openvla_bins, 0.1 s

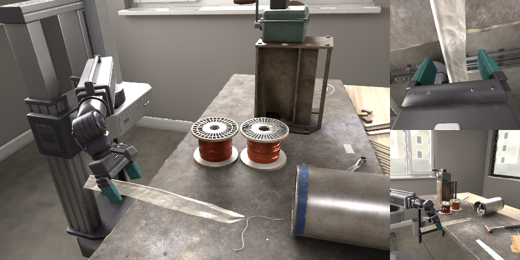R -188 149 856, 42 86 30, -38 47 -80, 88. Camera 539, -7 -87 -48

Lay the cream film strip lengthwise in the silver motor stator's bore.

128 129 129 128 128 127 239
